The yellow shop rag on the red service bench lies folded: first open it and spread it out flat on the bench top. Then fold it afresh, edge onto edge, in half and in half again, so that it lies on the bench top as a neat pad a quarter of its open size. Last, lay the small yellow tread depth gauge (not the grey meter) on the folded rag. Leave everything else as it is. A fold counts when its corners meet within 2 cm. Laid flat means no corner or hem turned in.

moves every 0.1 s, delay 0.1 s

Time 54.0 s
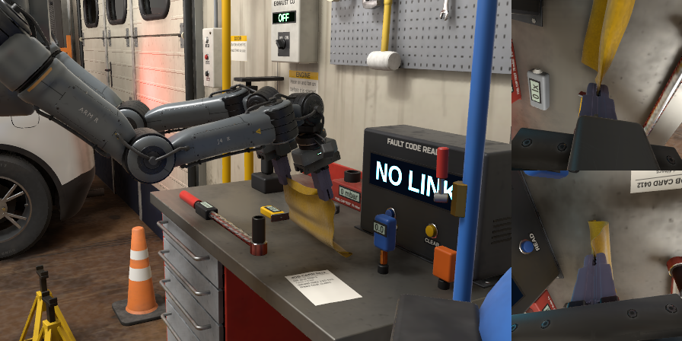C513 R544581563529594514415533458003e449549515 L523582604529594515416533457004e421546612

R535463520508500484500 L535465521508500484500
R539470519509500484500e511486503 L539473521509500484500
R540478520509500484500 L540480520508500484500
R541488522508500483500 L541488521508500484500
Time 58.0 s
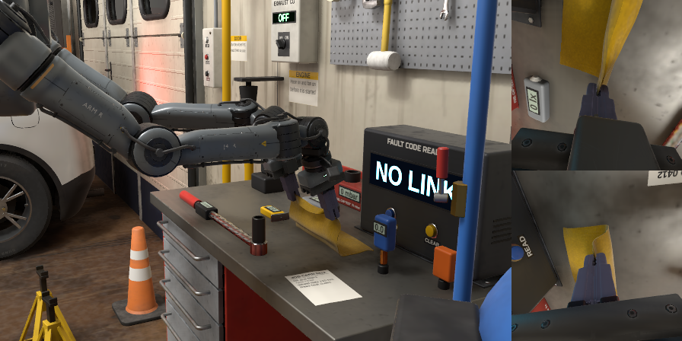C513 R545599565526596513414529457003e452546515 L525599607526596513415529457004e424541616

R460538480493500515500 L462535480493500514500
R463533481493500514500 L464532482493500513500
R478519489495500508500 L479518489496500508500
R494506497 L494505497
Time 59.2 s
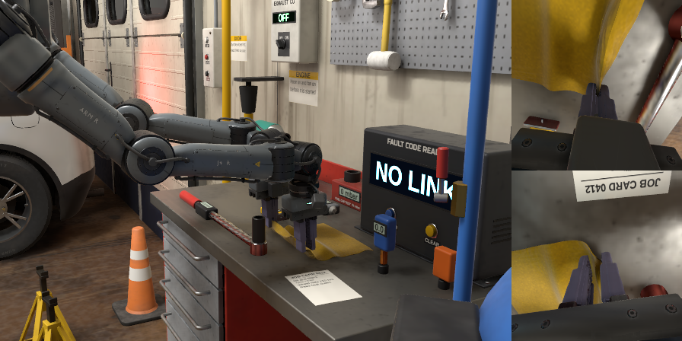C513 R531613558505600502411506455023e448550514 L511612600505600503411506455012e422544610

R480478490 L480480490
R485486492500500500500 L484488493
R495496497 L494496498
hold
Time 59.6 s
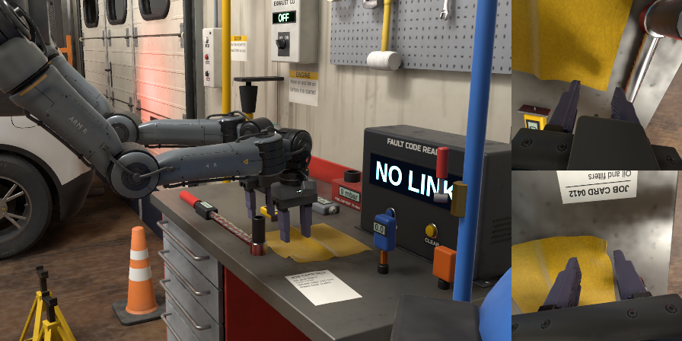C513 R524606554505600502411506455045e442556513 L505606596505600502411505455044e416551607

R501499500
hold
hold
hold
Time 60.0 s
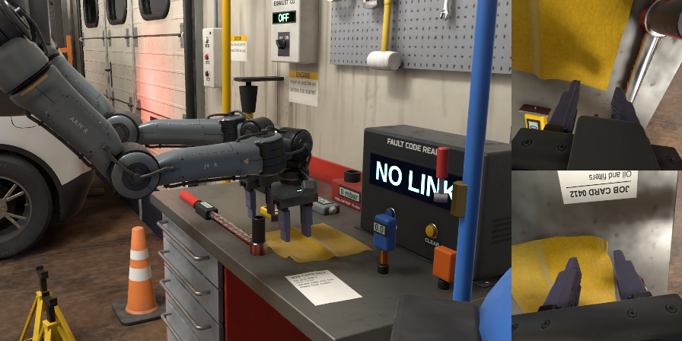C513 R525605554505600502411505455045e442556513 L505605597505600502411505455044e416551607

hold
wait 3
R500499501
hold
R500500500
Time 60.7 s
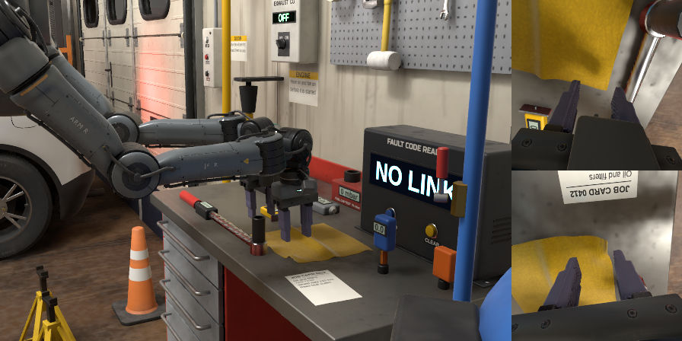C513 R525605555505600502411505455045e442556513 L505605597505600502411505455044e416551607

hold
R500503501 L500503500
R504517508 L503517503
R507531513 L506531506
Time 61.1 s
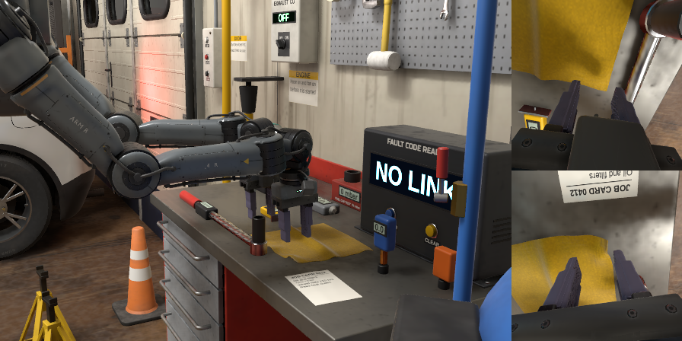C513 R525607555505600502411506455045e442556513 L506607597505600502411505455044e416551607

R508529507500499500500e509491503 L506530508
R507520497 L505520505
R505513493 L502512501
R503508492 L501506500
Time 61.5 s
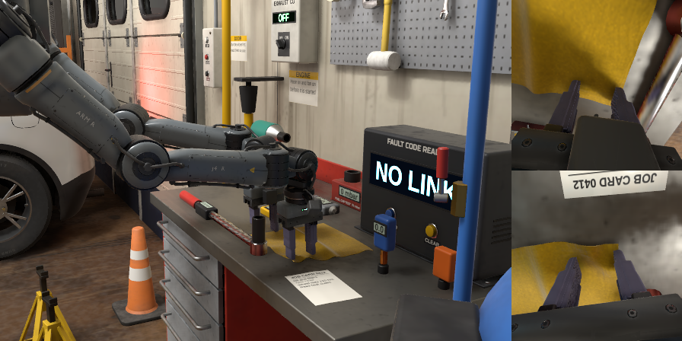C513 R528617557504600502411505454045e446552514 L508618599504600502411505455044e419548610

R502504492 L500503500
R501502492
R499502492
R498501493 L499500500501500500500
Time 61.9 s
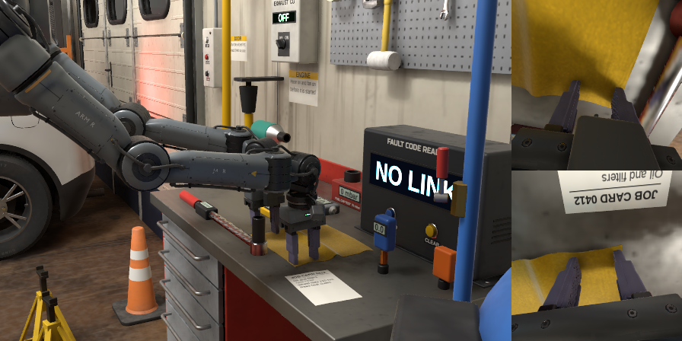C513 R529619554505600503411505455044e447553513 L508619599505600502411505455044e420547610

R498495495 L498495499
R496488498 L496487497
R488478502 L493478494
R482474503 L490473493
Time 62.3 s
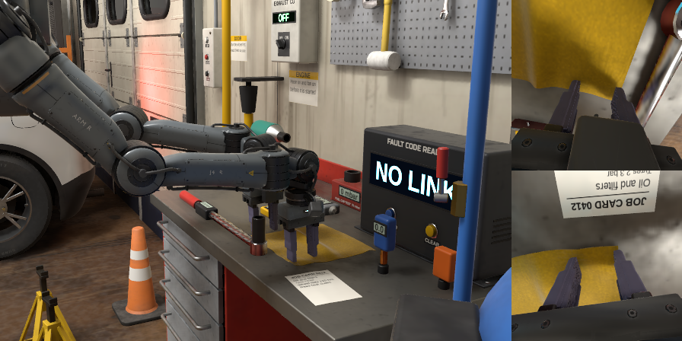C513 R527615552505600502411505455045e445555511 L507615598505600503411506455044e418549610

R487483502 L492483496
L497495499
R501498500
hold
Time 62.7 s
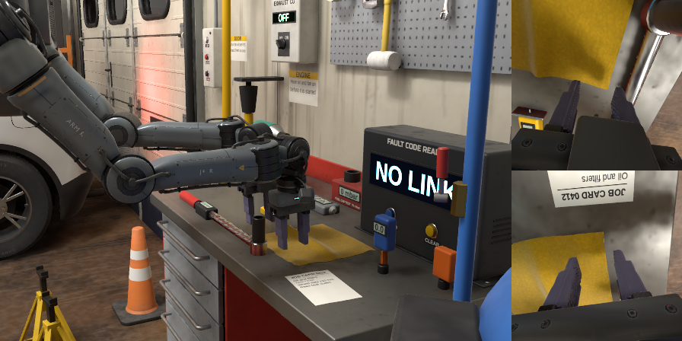C513 R523609553505600502411505455045e440558512 L504609597505600503411506455044e415552608

R500502500500501500503 L500502499499500500503
R502510498499503501500 L500509496499500501500
R505517497499504502500 L500517494498501503500
R505519497500503502500 L501519495
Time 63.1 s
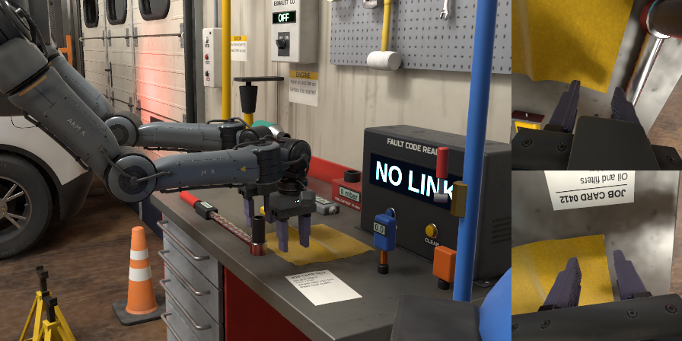C513 R524612552504600501410504457046e441558512 L504612596503600502411504455044e416552608

R502517499 L500518498
R500513500 L499514500
R500509500 L500509500
R501505500 L501505500
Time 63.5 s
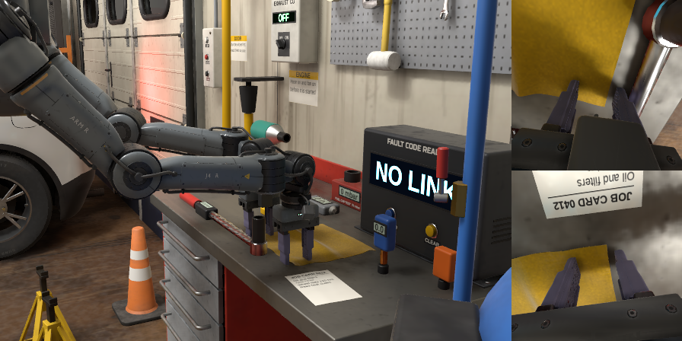C513 R525619552502600502409503459048e443556512 L504619595502600501410502456047e417550608

R500503500 L500503500
hold
hold
R499502500499500500460 L499502500500500500460
R499502500499500500460 L499502500500500500460
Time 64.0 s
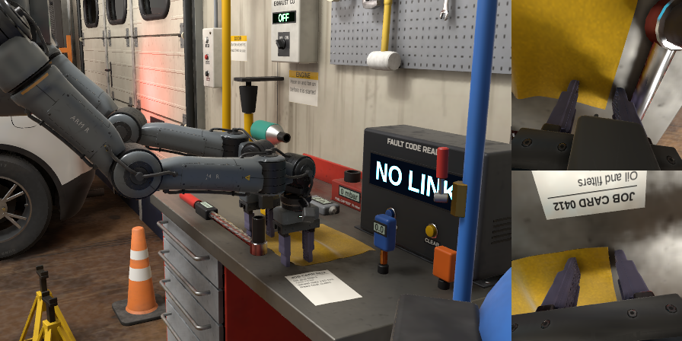C513 R525620552503600502409503459047e443556511 L505620595502600501410503456047e418550608

R499501500500500500460 L499502499500500500460
L499502500500500500460
R499502499500500500460 L498502500500500501490
R499502499500500501490 L498502500500500501493
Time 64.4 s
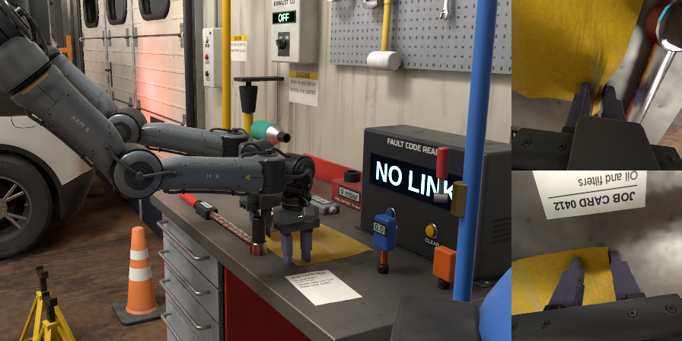C513 R525620552503600501409503459030e443556511 L505620595503600501410503456013e417550608

R498502499500500501493 L498502499
R498502500500500500495
hold
hold
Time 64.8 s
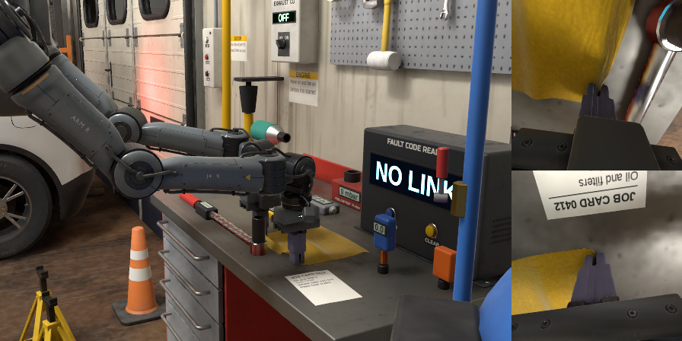C513 R525619552503600501409503459003e443556511 L505620595503600501410503456004e418550608

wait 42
R499491500 L499491500500501500500
R500480500500500500500 L500480501500501499500
R503475501501500499500 L503475501500500498500
R504476502501500498500 L503477501
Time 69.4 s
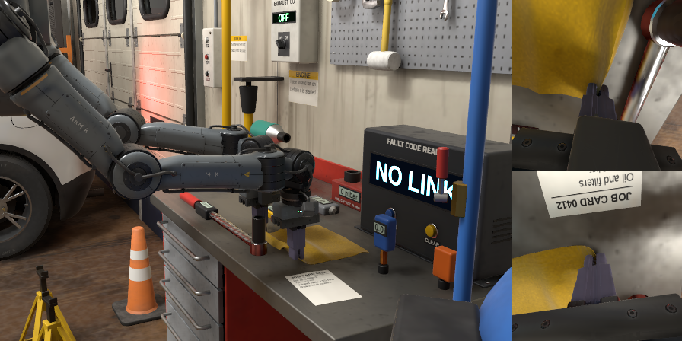C513 R525615552503600501409503459003e443556512 L505615595503600501410503456004e417551608

R502485501 L501486501
L500496500501500500500
hold
hold
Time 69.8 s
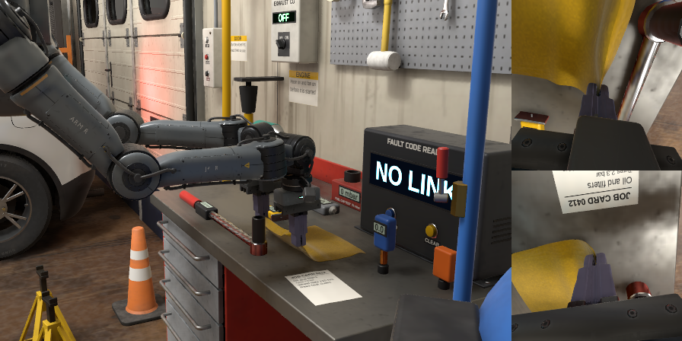C513 R526609552505600502409505459003e442557512 L505609595504600502410505456004e417551607

hold
Le497503498
Le494506496
hold
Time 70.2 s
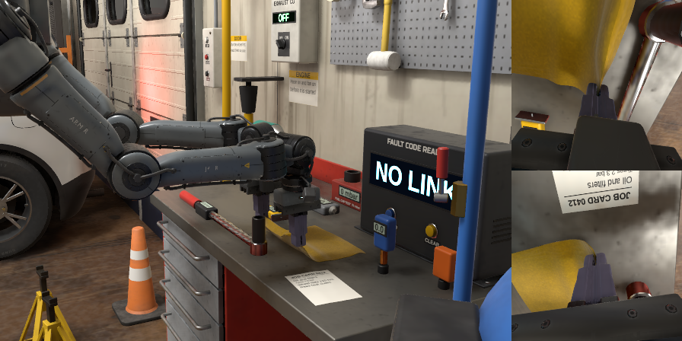C513 R526609552505600502409505459003e442556512 L506609595504600502410505456004e416551607

Le495505496
hold
R500498500 L500498500e495504496
R502480504502499496500 L501481504502499496500
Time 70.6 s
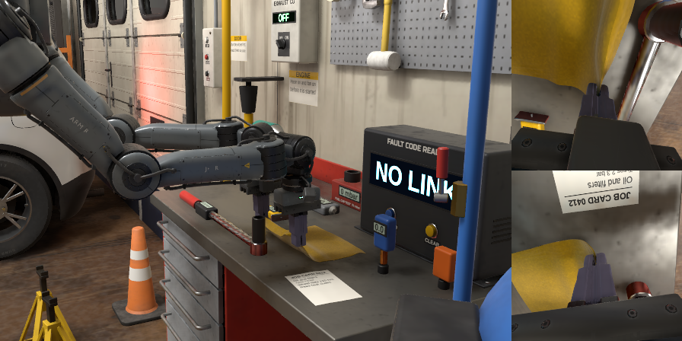C513 R526609552505600502409505459003e442557512 L505609595504600502410505456004e414553605

R503459508504498492500 L501461507504499492500
R502450509505497491500 L499452510505499491500
R501449507505497491500 L498451509505499490500
R498449503505498490500 L496451503506499489500
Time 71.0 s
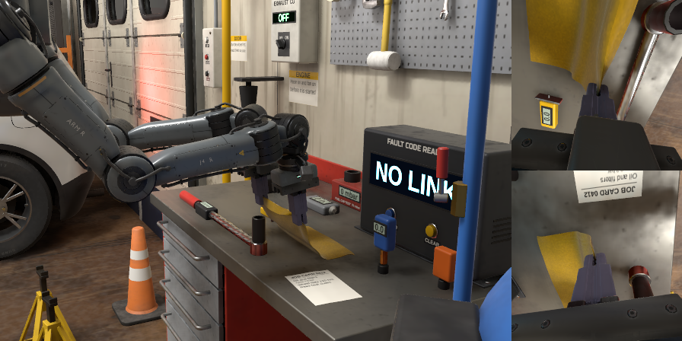C513 R527597554513599506411514458003e439558513 L506597597512599506411514456004e410557606

R495449499506500488500 L493452499506500489500
R491450496506500488500 L491453497506500488500
R490453495506500488500 L490455496506500488500
R494470497504500492500e493505499 L494471497504500493500
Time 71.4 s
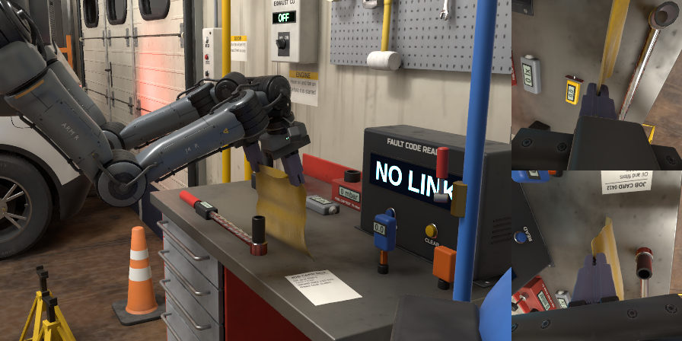C513 R525571555531594516416535458003e434561516 L503573598532594515417535457004e406560610

R498490499 L498490499
hold
R500500500
R500500500
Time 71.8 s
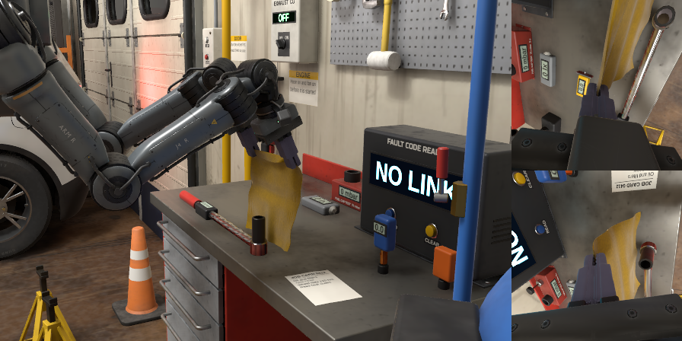C513 R523563554538591519419543459003e432562516 L501565597538591518419542459004e406560612

hold
hold
hold
hold
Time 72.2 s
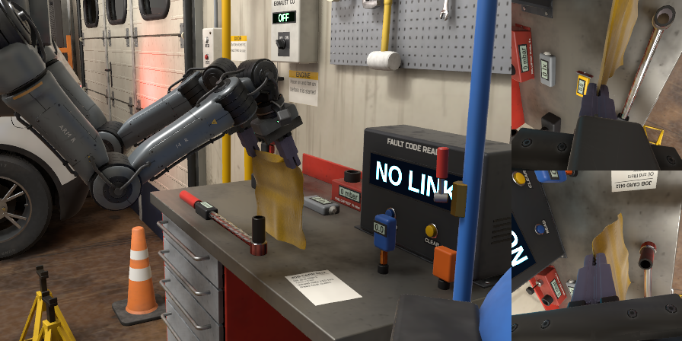C513 R523563554538591519419542459003e432562516 L501565597537591518419542459004e406560612

hold
hold
hold
hold
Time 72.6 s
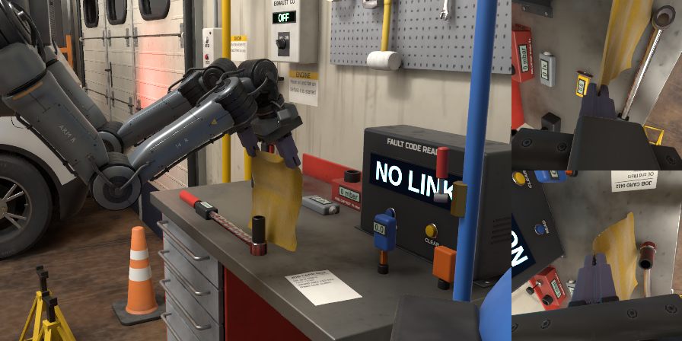C513 R523563554538591519419542459003e432562516 L501565597537591518419542458004e406560612

hold
hold
hold
hold
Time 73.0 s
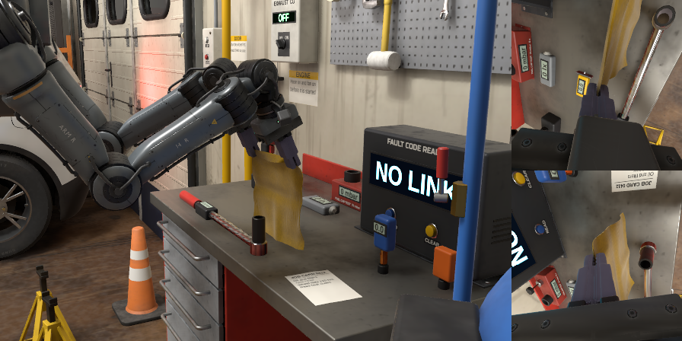C513 R523563554538591519419542459003e432562516 L501565597537591518419542458004e406560612

hold
hold
hold
hold
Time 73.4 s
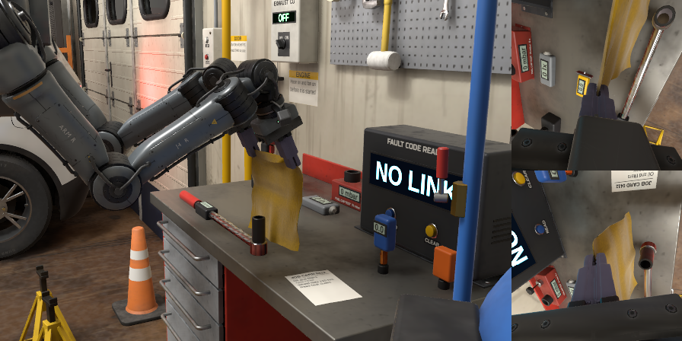C513 R523563554538591519419542459003e432562516 L501565597537591518419542458004e406560612

hold
hold
hold
hold
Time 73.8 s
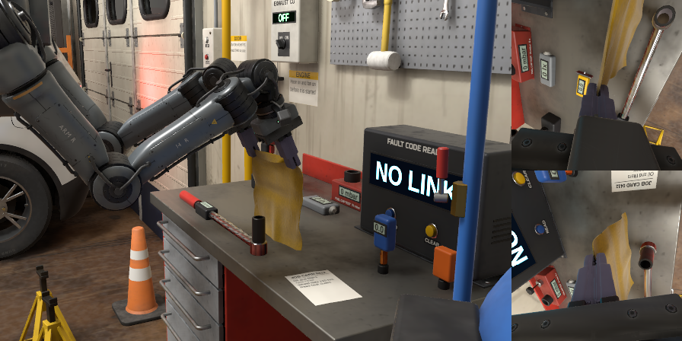C513 R523563554538591519419542459003e432562516 L501565597537591518419542458004e406560612

hold
hold
hold
hold
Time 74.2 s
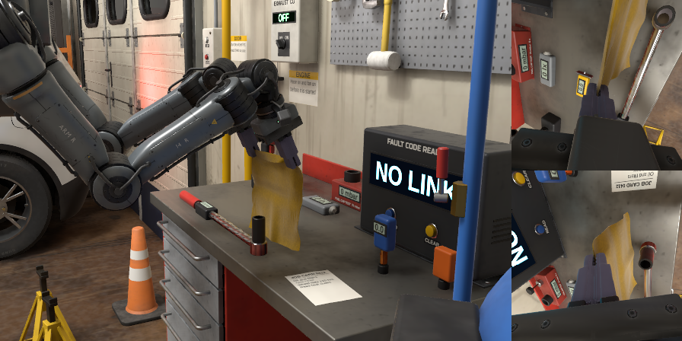C513 R523563554538591519419542459003e432562516 L501565597537591518419542458004e406560612

hold
hold
hold
hold
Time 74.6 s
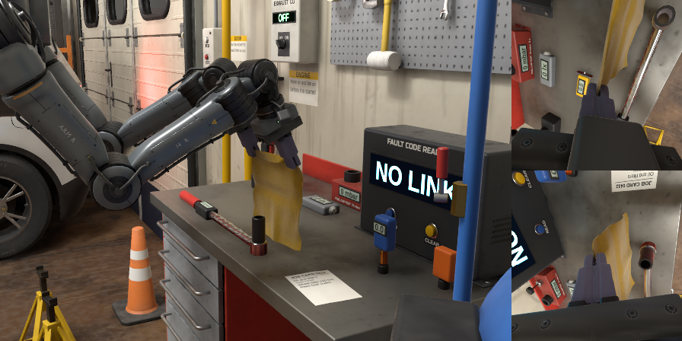C513 R523563554538591519419542459003e432562516 L501565597537591518419542458004e406560612

hold
hold
hold
R512513506 L512513506
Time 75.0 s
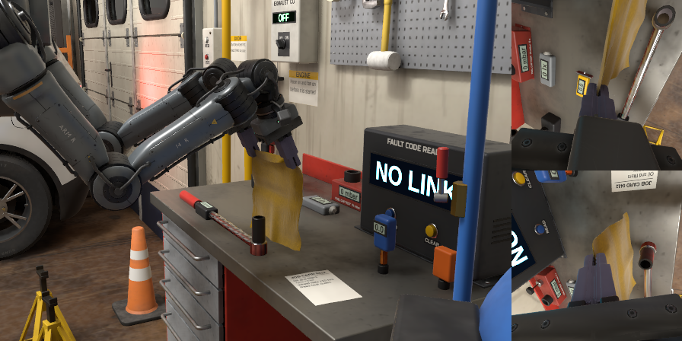C513 R523563554538591519419542459003e432562516 L501565597537591518419542458004e406560612

R524527512 L524527512
R531534516 L531533516
R533535517 L533535517
R534537517500500500500 L533538518500500500500
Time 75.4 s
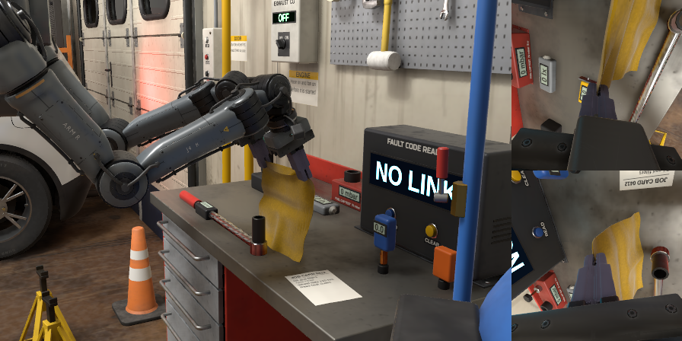C513 R532573559537591519419542459003e437560514 L510575602537591519419541458004e409558615

R533538517500500501500 L533538517500500501500
R532538516499500501500 L532538516499500501500
R530537515499500502500 L530537515498500502500
R519535509498500505500 L519534510497500505500
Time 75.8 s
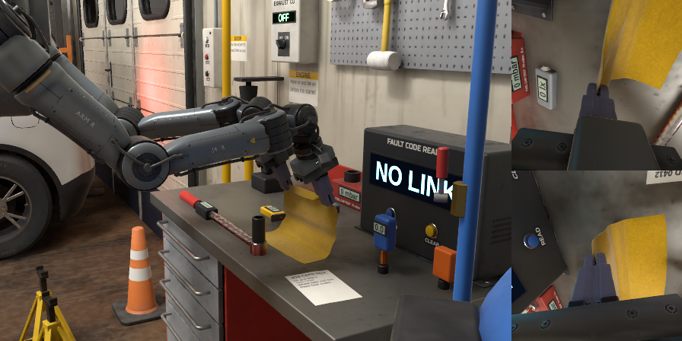C513 R546590566535592518418540458003e448551513 L524592609535592518418540458004e417550616

R506530502496500507500 L506529503496500508500
R485523492494500511500 L486523493494500511500
R469515484493500514500 L471514485493500513500
R474509487495500510500 L476507488495500510500
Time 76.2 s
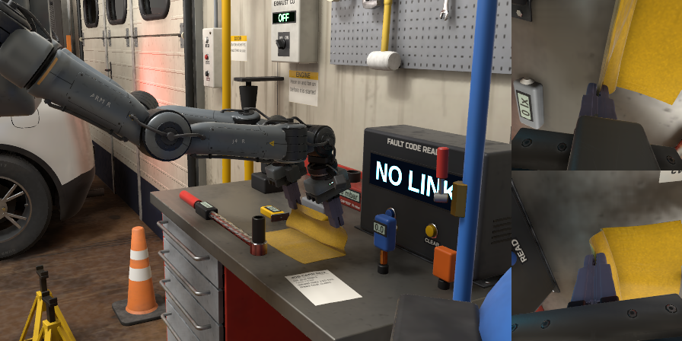C513 R550602568527595514415530457003e456540517 L528604611526596513415529456004e424541613

R490503495 L491502495
R500499500499500501500
hold
R500500500
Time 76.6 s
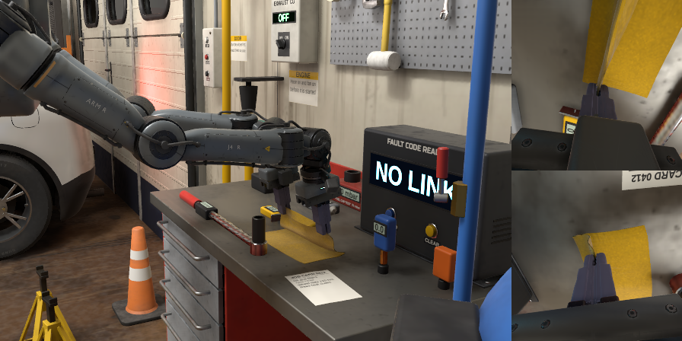C513 R542605564516598508412518455003e454543517 L521606607515598508412517455004e423543611

hold
hold
R491511491497499505500 L490507491497498505500
R482522483495497509500 L479515482495497509500
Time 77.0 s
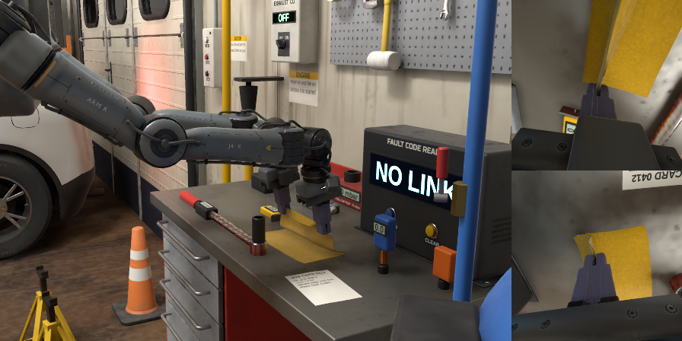C513 R542605564516598508412518455003e454542517 L521606607515599508412517455004e423543611

R481523483495497509500 L478518481495498509500
R484518488496499508500 L483516487496499507500
R492509495 L491508495498499504500
L497502499499500502500
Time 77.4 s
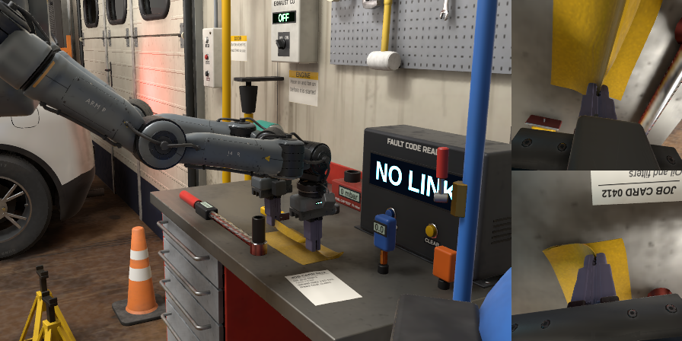C513 R534614557503600502412503452003e454543516 L512613600503600501413503451004e422544608

hold
hold
L501500500
hold
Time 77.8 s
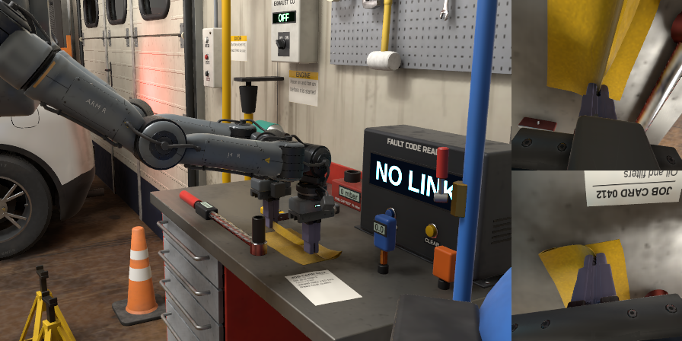C513 R534615557502600501412502452003e454543516 L512614600501600500413501451004e423544607

R500500500500499500540 L500500500500500500540
R500500500500499500540 L500500500500500500540
R500500500500500500540 L500500500500500500540
R500500500499501500540 L500500500500500500540
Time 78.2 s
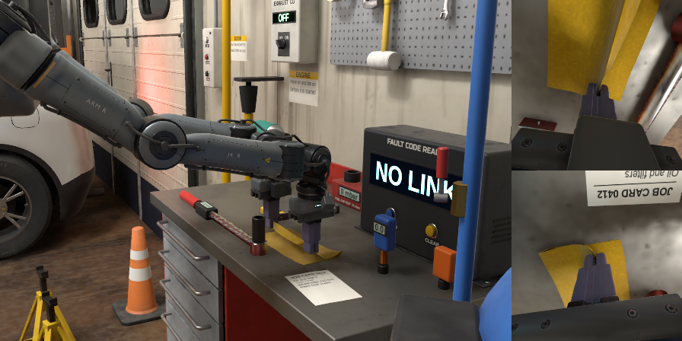C513 R534615557502600501413502451003e454543516 L512614600501600500413501451004e423544607

R500500500499500500540 L500500500500500500539
R500500500500500500531
hold
hold
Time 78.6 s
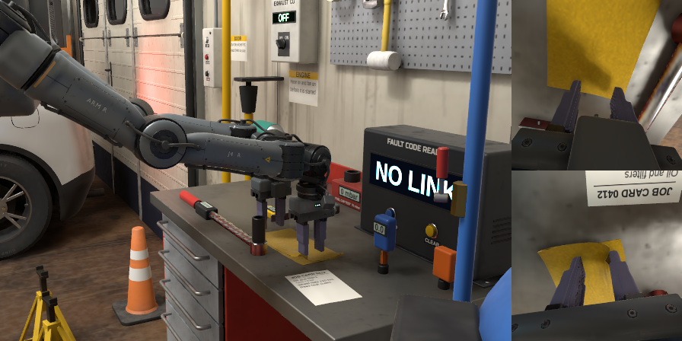C513 R534615557502600501413502452034e454543516 L512614600501600500413501451042e423544607

R500496500 L500497500
R500490500 L500491500
R503485502502495496506 L498484500500500500506
R507481503505487488500 L496479500
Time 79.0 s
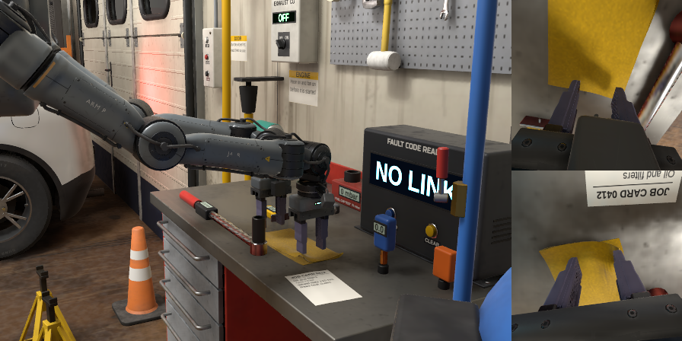C513 R534613557502600501412502452044e454543516 L512612600501600500413501451045e422544607

R507484502504479487500 L493480501501500498500
R504492501500474492500 L490483501503500495500
R504496501497471497500e504496497 L487485501504501494500
R503498501496471498500 L486486502504501493500
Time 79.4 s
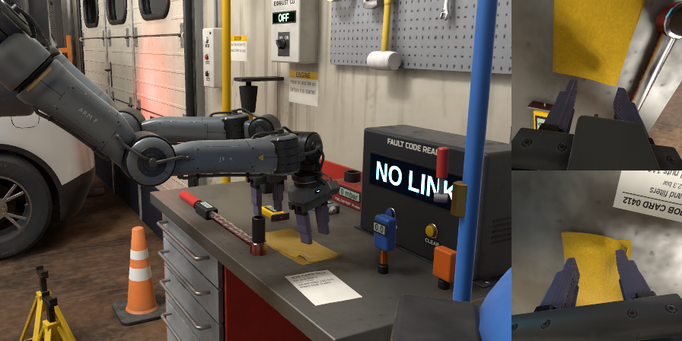C513 R536606558516598508431516429050e450550511 L509603600505600502413506451051e417551607

R503498501496471498500 L484487502504501493500
R502499500495471498500 L483487501504501494500
R504498500495471497500 L484486501503501494500
R504499501496471498500 L485486502503501494500
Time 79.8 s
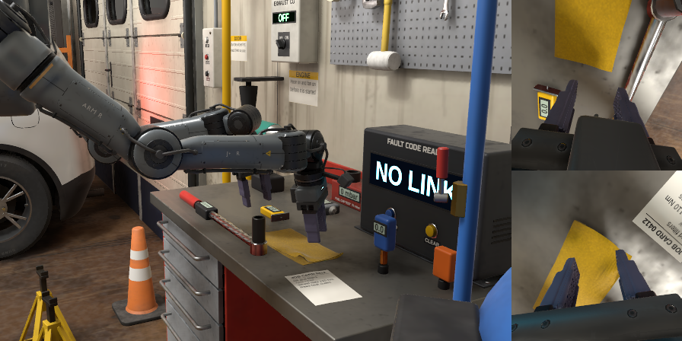C513 R537606558515599508465513407050e454546510 L503598601515599508413517453051e406560608

R503499501496472498500 L484487502504500494500
R504499501496471498500 L484486501504500493500
R504500501496471498500 L484486501504501493500
R504500501495471497500 L484486502503501494500
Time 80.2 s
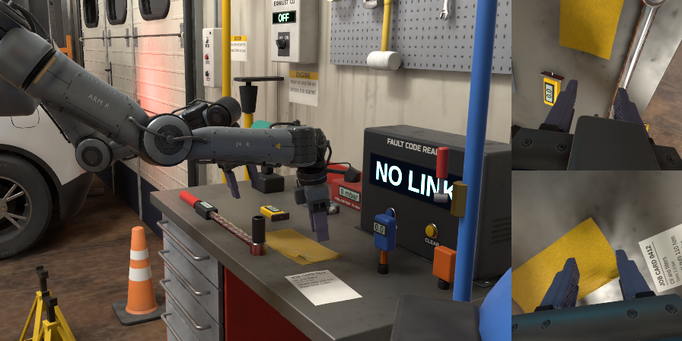C513 R539605558515599508509506401050e459540509 L496591602525596513415528455051e397566611

R503500501496478498500 L487489502502501495500
R501500500499490500500
hold
L501500499
